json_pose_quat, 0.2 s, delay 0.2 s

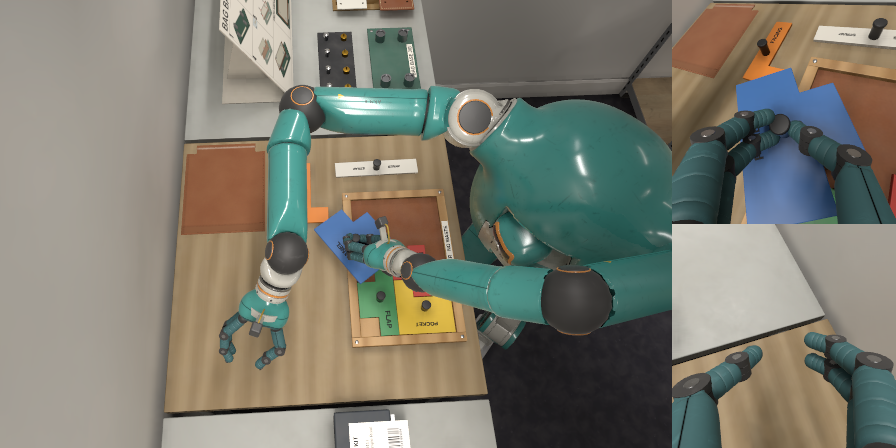R 663 -271 152, 69 15 -70, 41 -88 22, 41, tips 0 -30 145, 12 28 146, -12 28 146. L 315 -287 80, -13 -71 -70, -89 40 -24, 9, tips 0 12 145, 12 -17 147, -12 -11 146. Base. Camera 701 -30 1158, -32 -27 -91, -67 74 2
{"right": {"position": [0.663, -0.271, 0.152], "rotation": [0.022, 0.891, 0.241, 0.384], "gripper": 0.041, "thumb": [0.000, -0.030, 0.145], "index": [0.012, 0.028, 0.146], "middle": [-0.012, 0.028, 0.146]}, "left": {"position": [0.315, -0.287, 0.080], "rotation": [0.254, 0.463, -0.796, 0.297], "gripper": 0.009, "thumb": [0.000, 0.012, 0.145], "index": [0.012, -0.017, 0.147], "middle": [-0.012, -0.011, 0.146]}, "base": [0.000, 0.000, 0.000]}

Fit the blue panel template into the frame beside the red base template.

{"right": {"position": [0.664, -0.271, 0.151]}, "left": {"position": [0.267, -0.269, 0.080], "rotation": [0.301, 0.331, -0.859, 0.250], "gripper": 0.000, "thumb": [0.000, -0.006, 0.136], "index": [0.012, -0.001, 0.141], "middle": [-0.012, 0.001, 0.140]}}
